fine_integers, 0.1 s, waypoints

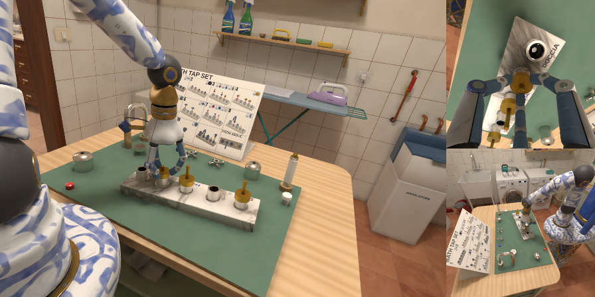R 407 6 86, 0 0 -100, 100 3 0, 33, tips 0 -24 147, 23 13 146, -20 11 146. Base. Camera -48 -334 440, 84 33 -44, 42 -90 13
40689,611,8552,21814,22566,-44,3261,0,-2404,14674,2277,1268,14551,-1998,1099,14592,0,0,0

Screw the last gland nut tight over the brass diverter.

40771,711,8390,26745,16451,-55,1811,0,-844,14004,294,275,13642,18,103,13581,4,0,0
